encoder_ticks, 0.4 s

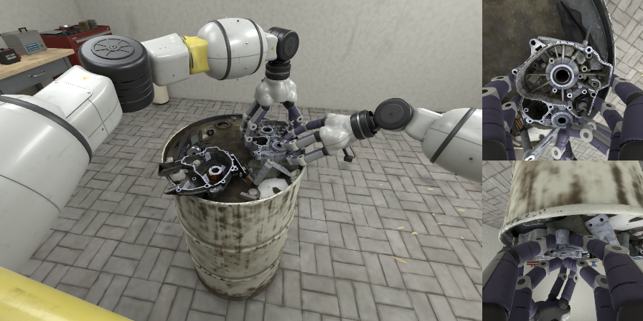R joints 86 32 -88 87 113 -42 -123, 828 36 946, 18 78 -60, -98 22 0, 27, tips 30 -26 234, 29 27 234, -29 13 230, -29 -13 230. L joints 102 9 -104 50 -73 88 -16, 903 118 939, 0 0 -100, 56 -83 0, 196, tips 30 110 235, 29 -111 234, -29 -110 235, -29 82 235. Torso joints 561. Camera 152 24 1435, 73 22 -65, 28 -96 0
3030,2410,1049,3042,3333,1567,644,27,30,-26,234,29,27,234,-29,13,230,-29,-13,230,3213,2145,861,2622,1222,3052,1867,196,30,110,235,29,-111,234,-29,-110,235,-29,82,235,561

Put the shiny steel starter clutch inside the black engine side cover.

3029,2410,1049,3043,3333,1569,644,46,30,-35,235,29,36,235,-29,35,234,-29,-34,234,3212,2145,860,2620,1222,3052,1868,202,30,117,235,29,-117,234,-29,-117,235,-29,116,235,561
